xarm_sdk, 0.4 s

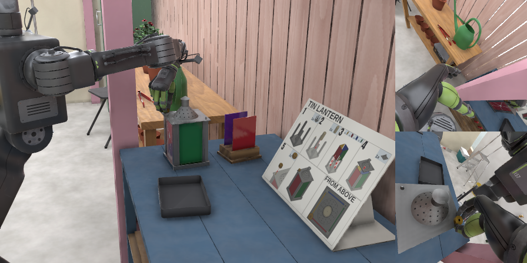R 487 -93 989, -1 1 -100, -93 -36 0, 18, tips 15 29 124, 24 63 125, 5 61 125, -10 43 56, -22 42 51. L 328 324 1132, 31 -83 -46, -79 -49 37, 96, tips 15 12 123, 21 -106 124, 4 -106 125, -13 -107 122, -28 -104 102. Base. Camera -404 -1237 1427, 63 69 -34, 74 -67 0
right.set_servo_cartesian([486.8, -92.5, 989.4, 179.9, 0.6, -69.1])
right.set_gripper_position(156)
right.move_thumb(15.2, 29.3, 124.4)
right.move_index(23.8, 62.7, 124.7)
right.move_middle(5.5, 61.1, 124.6)
right.move_ring(-10.2, 42.8, 56.2)
right.move_little(-21.8, 41.5, 51.0)
left.set_servo_cartesian([327.9, 324.4, 1131.5, 141.8, -53.8, -25.4])
left.set_gripper_position(850)
left.move_thumb(15.0, 12.0, 123.1)
left.move_index(21.1, -105.6, 124.2)
left.move_middle(4.0, -106.2, 125.3)
left.move_ring(-12.6, -106.9, 121.5)
left.move_little(-28.2, -104.4, 102.2)
base.move(0.0, 0.0, 0.0)

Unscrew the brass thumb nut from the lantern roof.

right.set_servo_cartesian([486.7, -92.9, 989.4, 179.8, 0.6, -69.1])
right.set_gripper_position(26)
right.move_thumb(15.2, 42.3, 120.4)
right.move_index(23.3, 59.8, 123.9)
right.move_middle(5.5, 58.0, 123.5)
right.move_ring(-10.6, 42.3, 55.9)
right.move_little(-21.3, 41.3, 51.4)
left.set_servo_cartesian([327.9, 324.5, 1131.6, 141.8, -53.9, -25.5])
base.move(-0.2, 0.1, 0.0)
